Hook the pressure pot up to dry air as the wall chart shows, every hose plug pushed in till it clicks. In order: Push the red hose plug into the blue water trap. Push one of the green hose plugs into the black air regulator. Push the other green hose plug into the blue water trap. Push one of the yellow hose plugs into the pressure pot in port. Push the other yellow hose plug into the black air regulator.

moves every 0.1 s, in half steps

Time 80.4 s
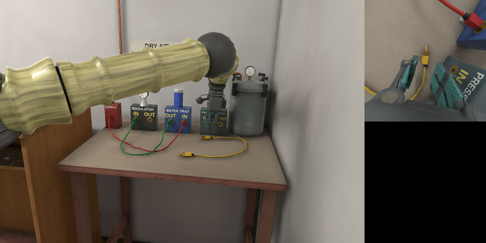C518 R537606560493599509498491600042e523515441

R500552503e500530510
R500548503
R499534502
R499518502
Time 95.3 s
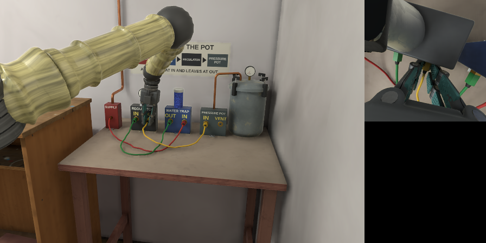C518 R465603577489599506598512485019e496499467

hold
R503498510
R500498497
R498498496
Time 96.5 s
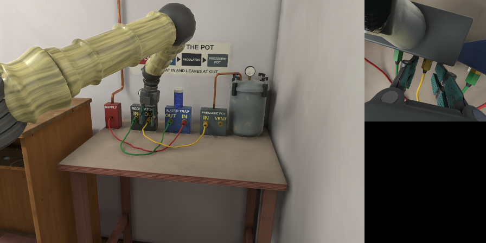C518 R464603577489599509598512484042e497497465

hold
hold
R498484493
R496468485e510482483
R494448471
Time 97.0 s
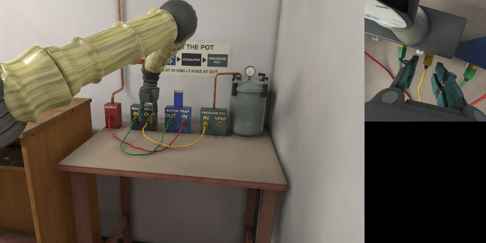C518 R464599574489599509598512484042e498495463

R492438457500498500540
R492432447500498500540
R491434438497500500540e522452444
R489438434497500500540e524456441
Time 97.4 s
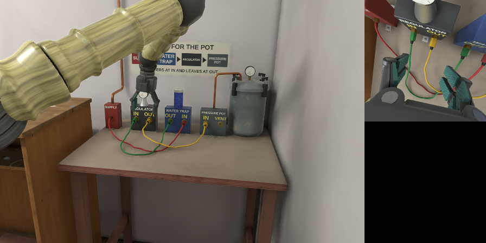C518 R462584562489599509598512485086e503484453

R488444436500500500529e520458443
R491454446
R492464457
R494476471
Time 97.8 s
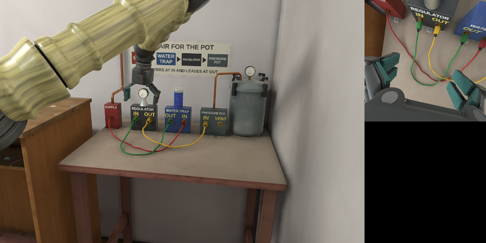C518 R460575551489599510598512485112e506475441

R496488482
R499492492
R498496496
hold
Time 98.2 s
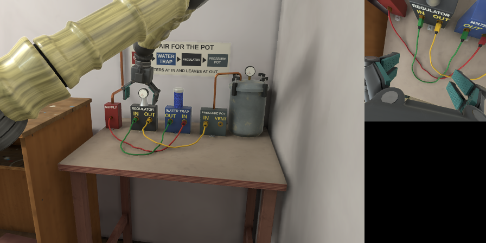C518 R460573549489599510598512485112e507474439

R498500499
hold
hold
hold
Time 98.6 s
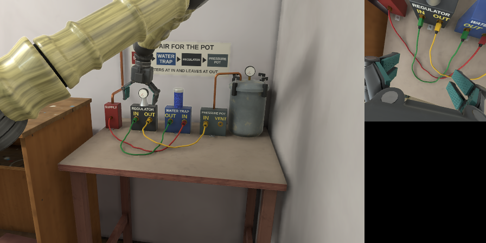C518 R460574549489599509598512485112e507474439

hold
hold
hold
hold
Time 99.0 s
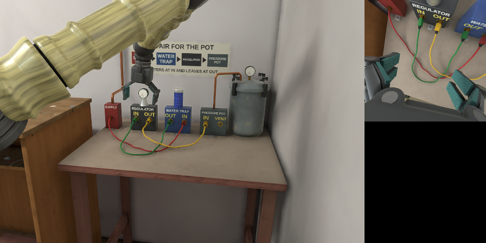C518 R460574549489599509598512485112e507474439

done
